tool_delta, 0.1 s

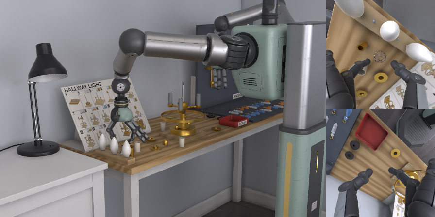R 275 416 2320, 0 100 1, 3 1 -100, 37, tips 0 -28 145, 23 103 129, 0 27 146, -23 102 129. L -175 570 1879, 0 100 0, -97 0 23, 47, tips 0 33 145, 23 -103 129, 0 -32 147, -23 -103 129. Base. Camera 630, 0 23 97, 100 0 0

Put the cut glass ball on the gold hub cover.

R500500500500500500499t500500500i500500500m500499500r500500500 L499498516499500499499t500500500i500500500m500500500r500500500 B500500500
